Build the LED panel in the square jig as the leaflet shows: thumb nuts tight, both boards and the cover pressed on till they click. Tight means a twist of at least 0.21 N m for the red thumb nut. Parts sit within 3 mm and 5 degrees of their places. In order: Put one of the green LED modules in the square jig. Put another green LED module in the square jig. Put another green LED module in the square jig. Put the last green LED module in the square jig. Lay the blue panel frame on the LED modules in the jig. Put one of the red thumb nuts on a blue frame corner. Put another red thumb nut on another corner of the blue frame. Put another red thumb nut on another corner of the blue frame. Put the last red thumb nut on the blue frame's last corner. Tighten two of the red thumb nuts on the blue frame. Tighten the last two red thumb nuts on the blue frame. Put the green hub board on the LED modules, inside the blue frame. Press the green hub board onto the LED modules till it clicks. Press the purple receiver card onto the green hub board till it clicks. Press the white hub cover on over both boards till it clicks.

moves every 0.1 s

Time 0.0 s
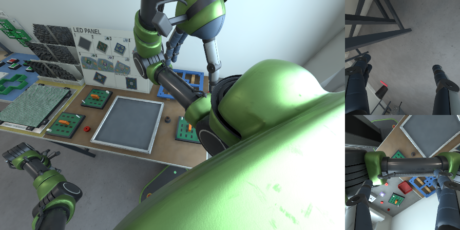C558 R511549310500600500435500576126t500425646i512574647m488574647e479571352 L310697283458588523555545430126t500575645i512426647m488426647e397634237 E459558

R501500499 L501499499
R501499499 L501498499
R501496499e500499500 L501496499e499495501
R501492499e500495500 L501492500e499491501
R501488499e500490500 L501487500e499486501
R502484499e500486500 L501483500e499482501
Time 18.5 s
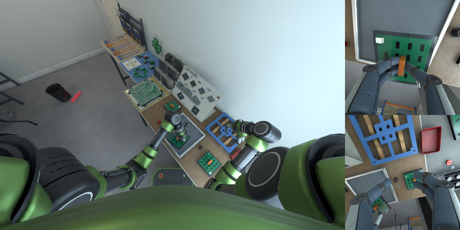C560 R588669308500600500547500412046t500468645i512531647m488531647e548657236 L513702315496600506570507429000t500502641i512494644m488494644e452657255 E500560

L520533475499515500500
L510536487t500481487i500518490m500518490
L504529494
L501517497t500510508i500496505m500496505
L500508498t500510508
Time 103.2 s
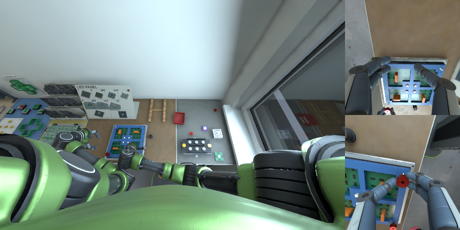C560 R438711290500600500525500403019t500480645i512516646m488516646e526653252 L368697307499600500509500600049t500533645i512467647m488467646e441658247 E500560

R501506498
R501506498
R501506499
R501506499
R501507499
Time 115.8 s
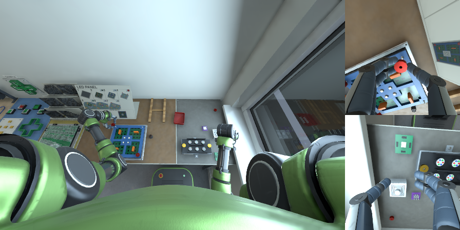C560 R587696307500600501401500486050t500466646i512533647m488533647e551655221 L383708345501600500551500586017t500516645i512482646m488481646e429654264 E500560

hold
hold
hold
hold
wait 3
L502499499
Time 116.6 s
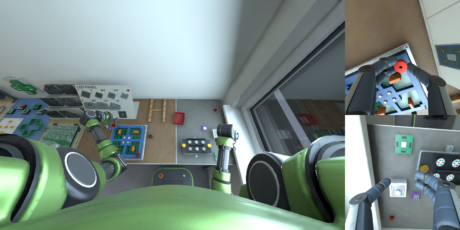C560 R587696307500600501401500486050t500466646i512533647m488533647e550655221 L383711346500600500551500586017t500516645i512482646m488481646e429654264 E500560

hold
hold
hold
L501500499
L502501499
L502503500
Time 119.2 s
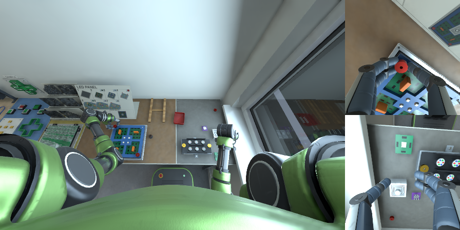C560 R587696307500600501401500486050t500466646i512533647m488533647e550655222 L384716346499600500586501551017t500517645i512483645m488482646e423652271 E500560

Rt500506499i500496499m500496499 Lt500499500i500501500m500501500
Rt500502500i500499500m500499500 Lt500501500i500499500m500499500
Rt500506499i500495499m500495499 Lt500503500i500498500m500498500
Rt500499500i500500501m500500501 Lt500504500i500496500m500497500
Lt500508500i500493500m500493500
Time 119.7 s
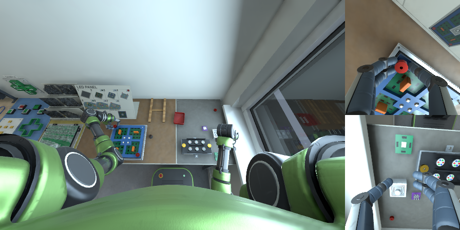C560 R587696307500600501401500486043t500470645i512530646m488530646e550655221 L384716346499600500586501551024t500521646i512480646m488479646e424652270 E500560

Lt500515500i500484500m500485500
Lt500512499i500488500m500488500
Lm500492500
Lt500503500
hold
L500498500
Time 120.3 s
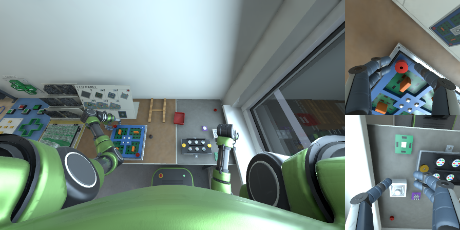C560 R587696307500600501401500486045t500469645i512531647m488531647e550655221 L384716346499600500586501551050t500534646i512467646m488467646e424652270 E500560

R501500502500499500500 L500495500
R502501508500497500500 L500489499
R503502518500494500500 L502481496500498500500
R506503534500489500500 L504469491500495500500
R508504551500484500500 L508463480500490500500
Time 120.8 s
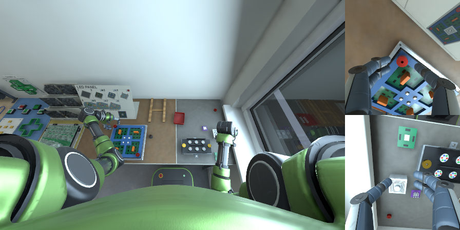C560 R588697315500600500403500478045t500469645i512531647m488531647e552656226 L384709345499600500585501553050t500534646i512467646m488467646e425652269 E500560

R510505566500479500500i500500499 L514467464500481500500
R512506577500476500500 L520475449500473500500
R513506582501474500500 L524482438500468499500
R513506584501474500500 L524486436501467499500
R513506585501474500500 L523488440501469499500
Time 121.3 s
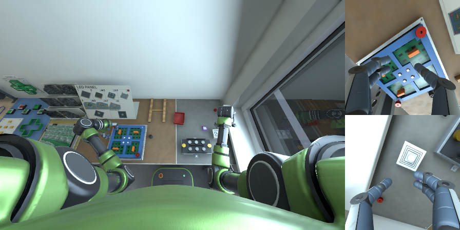C560 R592700346500600499416500446045t500469645i512531646m488531647e557658251 L392700323500600500558500581050t500534646i512467646m488467646e439658250 E500560

R513506585501473500500 L520490448500473500500
R513507585501473500500 L516492457500478500500
R512508583501474500500 L512494467499482500500
R511511577501476500500 L509496476500487500500
R509517564501480500500 L506497483500492500500
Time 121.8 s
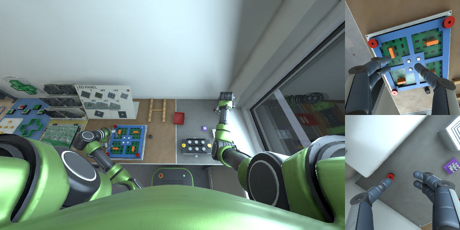C560 R596703377500600499438499421045t500469645i512531646m488531647e564650280 L397697309500600500535500594050t500534646i512467646m488467646e454657236 E500560

R507527545502486501500 L503498490500496500500
R504533526502491501500
R502532511
R500524503501498500500
hold
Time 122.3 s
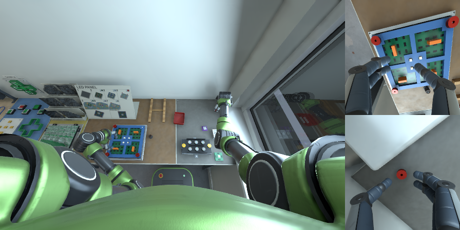C560 R598715390500600500449499414045t500469645i512531646m488531647e568644292 L398697307500600500531500595050t500534646i512467646m488467646e456657234 E500560

L500500499
R500501499
hold
R500500499
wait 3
R501499499 L499500499
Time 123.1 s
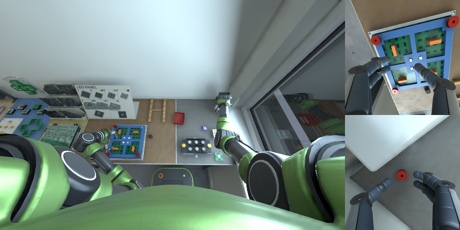C560 R598716390500600500450500414045t500469645i512531646m488531647e568643292 L398697307500600500531500595050t500534646i512467646m488467646e456657234 E500560

hold
hold
hold
R500509500t500502500i500498500m500497499
R500518501500500499500t500504500i500496500m500494499
R500522501m500494500 L500500499
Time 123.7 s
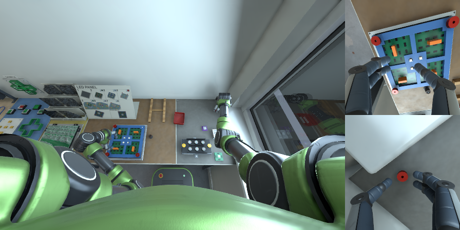C560 R599719390500600500449500414042t500470645i512530646m488529646e569643294 L398697307500600500531500595050t500534646i512467646m488467646e456657234 E500560

R500519500t500504500i500496500
R500512500t500504500i500496500m500496500
Rt500504501i500496501m500495500
Rt500504501i500496501m500495500
Rt500504500i500496500m500495500
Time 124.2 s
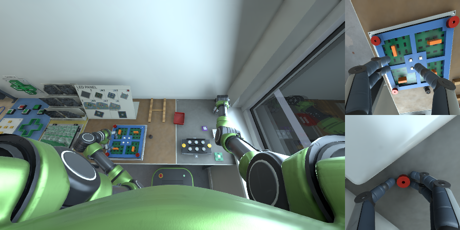C560 R599724391501600500450500414031t500475645i512525647m488523647e569641296 L398697307500600500531500595050t500534646i512467646m488467646e456657234 E500560

Rt500506500i500494500m500495500
Rt500506500i500494500m500495500
Rt500505500i500495500m500495500
Rt500501500i500494500m500499500
Ri500494499
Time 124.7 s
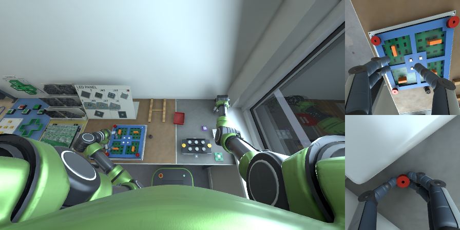C560 R599724391501600500450500414020t500480646i512518647m488518647e569641296 L398697307500600500531500595050t500534646i512467646m488467646e456657234 E500560

Rt500506498i500496499m500495499
Rt500512496i500494497m500491497
Rt500514495i500493497m500490497
Rt500511496i500494497m500492497
Rt500509497
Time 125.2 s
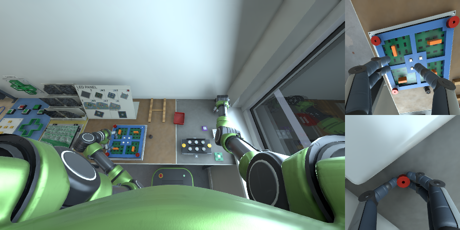C560 R599724391501600500450500414017t500482645i512517647m488517647e569641296 L398697307500600500531500595050t500534646i512467646m488467646e456657234 E500560

Rt500509497
Ri500493498
R500495499t500510497m500491497
R500487499
R500475499i500492498
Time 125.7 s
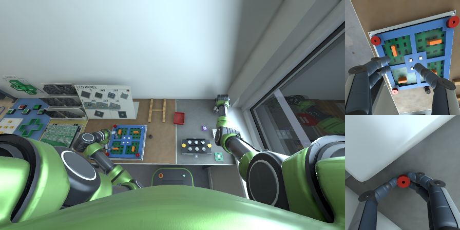C560 R599722390501600500450500414018t500482645i512517647m488517647e569642295 L398697307500600500531500595050t500534646i512467646m488467646e456657234 E500560

R499461498t500511496i500492497
R497449498m500490497
R492442497500499500500
R479445493500497500500t500512495i500491497m500489496
R461453488500495500500t500513495
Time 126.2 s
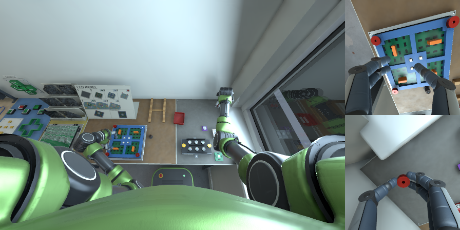C560 R595702390501600501451501413017t500483645i512517646m488517647e567645290 L398697307500600500531500595050t500534646i512467646m488467646e456657234 E500560

R443468483499492500500
R430481479499490500500i500490497m500488496
R423492477499489500500
R419497476500489501500
R419499476500489501500
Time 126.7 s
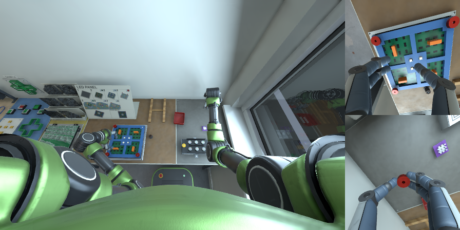C560 R566696381501600500464501407017t500483645i512517647m488517647e557651280 L398697307500600500531500595050t500534646i512467646m488467646e457657234 E500560

R419500475500489501500
R419500475499489500500
R419500475499488500500
R418500476500488501500
R418500476500489501500
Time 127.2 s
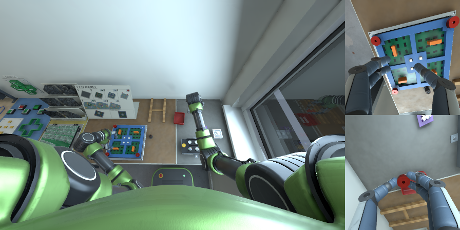C560 R533696372501600500479500402017t500483645i512517647m488517647e549653272 L398697307500600500531500595050t500534646i512467646m488467646e457657234 E500560

R419500476500489501500
R419499476500489501500
R419500475500488501500
R419500475500488501500
R419500475499489500500
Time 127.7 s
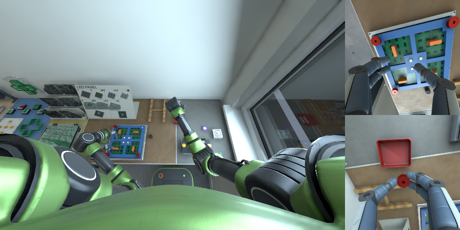C560 R499696362501600500495500400017t500483645i512517647m488517647e541653270 L398697307500600500531500595050t500534646i512467646m488467646e457657234 E500560

R419500476499489500500
R419499476500489501500
R419499475500489501500
R419499475500488501500
R419499476500488501500
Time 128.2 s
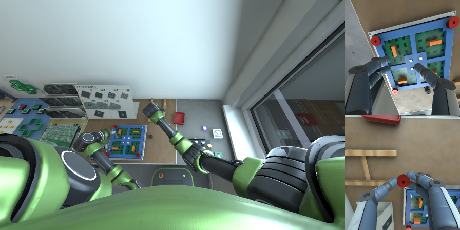C560 R469696354501600500510500400017t500483645i512517647m488517647e529649273 L398697307500600500531500595050t500534646i512467646m488467646e457657234 E500560

R422503476500489501500
R426510477500490501500t500511496i500490496m500488495
R440521481500492501500
R459532487500494501500
R478535492
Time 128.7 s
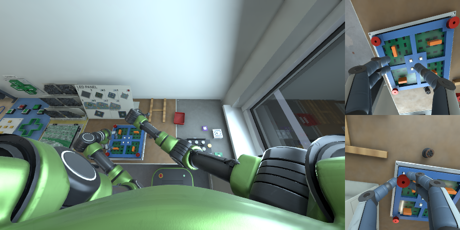C560 R440704346501600500523500403017t500482645i512516646m488516646e514641276 L398697307500600500531500595050t500534646i512467646m488467646e457657234 E500560

R492530496
R498520498
hold
hold
hold
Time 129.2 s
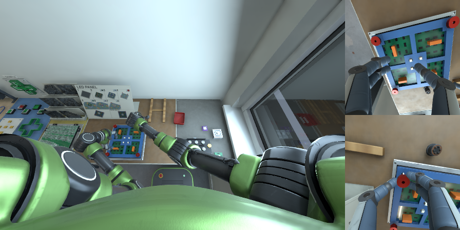C560 R438711345500600500524500403017t500482645i512516646m488516646e511640277 L398697307500600500531500595050t500534646i512467646m488467646e457657234 E500560

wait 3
R502499499
hold
R502499499
hold
hold
R502500500
R502502501
R502504501
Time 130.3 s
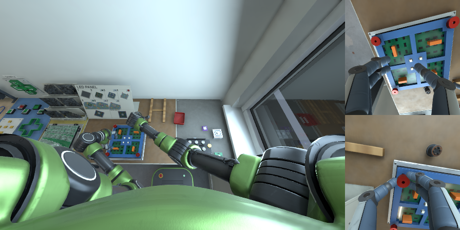C560 R439711345500600500524500403017t500482645i512516646m488516646e511640277 L398697307500600500531500595050t500534646i512467646m488467646e457657234 E500560

R501505501
R501505500
R501505500
R501506499
R501507499
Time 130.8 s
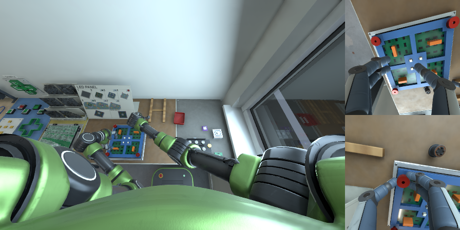C560 R439713346500600500524500403017t500482645i512516646m488516646e511639278 L398697307500600500531500595050t500534646i512467646m488467646e457657234 E500560

R501499499
hold
hold
hold
hold
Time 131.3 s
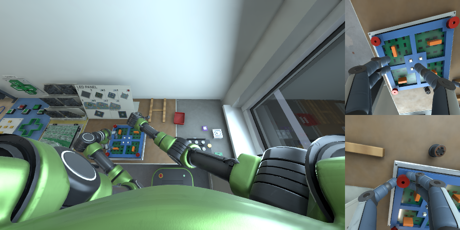C560 R439713346500600500524500403017t500482645i512516646m488516646e511639278 L398697307500600500531500595050t500534646i512467646m488467646e457657234 E500560

hold
R501499499500503500500
R502500499500519500500
R502500499500538500500
R501499499501552500500
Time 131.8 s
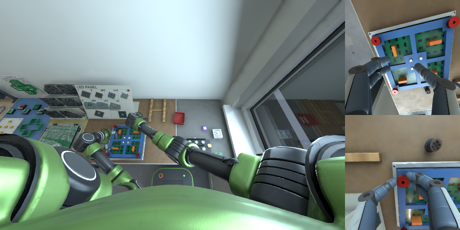C560 R439713346500600499500499400017t500482645i512516646m488516646e508637279 L398697307500600500531500595050t500534646i512467646m488467646e457657234 E500560

R501499499501555499500
R501499499501541499500
R502499499501524499500
R502499499
hold
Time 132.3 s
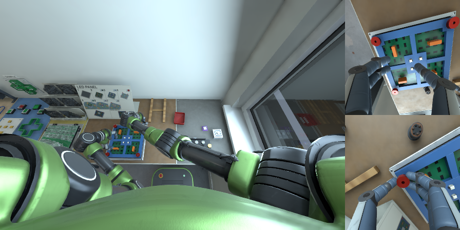C560 R439713346501600500456500410017t500482645i512516646m488516646e498626284 L398697307500600500531500595050t500534646i512467646m488467646e457657234 E500560

hold
hold
R501499499500497500500
R501498499500494500500
R501498499500487500500
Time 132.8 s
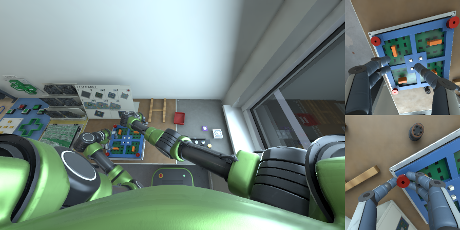C560 R439713346501600500460500408017t500482645i512516646m488516646e498626284 L398697307500600500531500595050t500534646i512467646m488467646e457657234 E500560

R502497499500481501500
R501496499500474501500
R502495499500469501500
R501494499500468500500
R501495499501470500500
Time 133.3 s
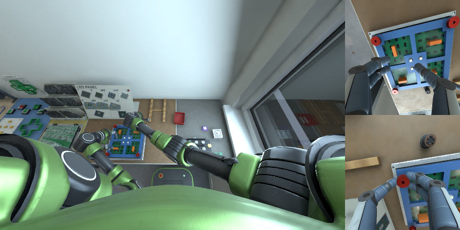C560 R439712346501600500497500400017t500482645i512516646m488516646e506635279 L398697307500600500531500595050t500534646i512467646m488467646e457657234 E500560

R501495499501474501500
R501497499500478501500
R501497500500484501500
R501498499500489500500
R501498499500494500500
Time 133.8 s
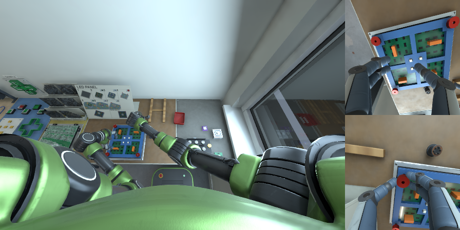C560 R439711346500600500523500403017t500482645i512516646m488516646e511640277 L398697307500600500531500595050t500534646i512467646m488467646e457657234 E500560

hold
hold
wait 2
R501500498
R500502497
R499504496
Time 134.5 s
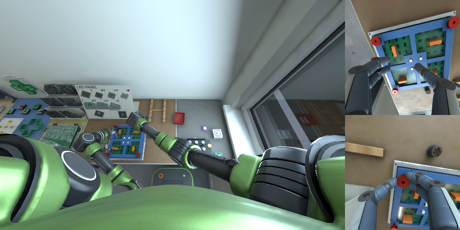C560 R439711345500600500524500403017t500482645i512516646m488516646e511640277 L398697307500600500531500595050t500534646i512467646m488467646e457657234 E500560

R499505497
R500505498
R501506499
R501506499
R501506499
